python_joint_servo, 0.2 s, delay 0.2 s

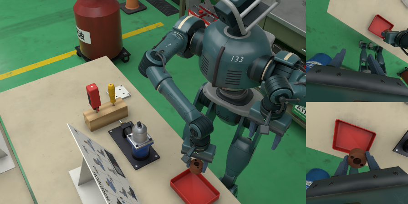R joints 101 -10 -109 71 -73 75 -120, 432 119 126, -1 -1 -100, 28 -96 1, 49. L joints 129 63 -99 108 117 -111 48, 368 301 351, -5 0 -100, -1 -100 0, 66. Torso joints 403. Base. Camera 1122 495 1163, -56 -47 -68, -64 77 -1
right.servo_j([1.759, -0.169, -1.896, 1.242, -1.266, 1.310, -2.088])
right.gripper.move(0.049)
left.servo_j([2.244, 1.106, -1.720, 1.887, 2.045, -1.932, 0.836])
left.gripper.move(0.066)
torso.move(0.403)
base.move(0.000, 0.000, 0.000)

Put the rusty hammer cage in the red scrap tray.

right.servo_j([1.676, -0.194, -1.972, 1.219, -1.312, 1.224, -2.082])
right.gripper.move(0.034)
left.servo_j([2.244, 1.107, -1.720, 1.889, 2.045, -1.932, 0.837])
